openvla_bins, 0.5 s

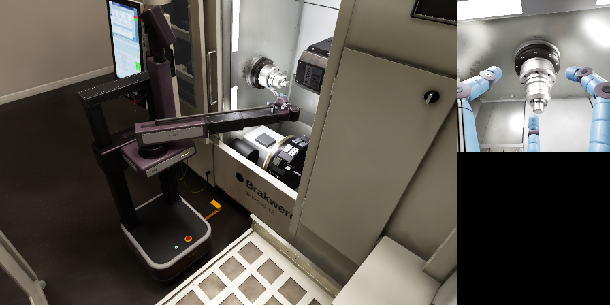R 289 -363 1856, -34 -57 75, 53 -77 -34, 99, tips 0 -58 147, 50 29 147, -50 29 147. Camera 1363, 1 -78 -63

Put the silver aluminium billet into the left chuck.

65 162 86 128 128 128 179 128 128 128 128 128 128 128 128 128
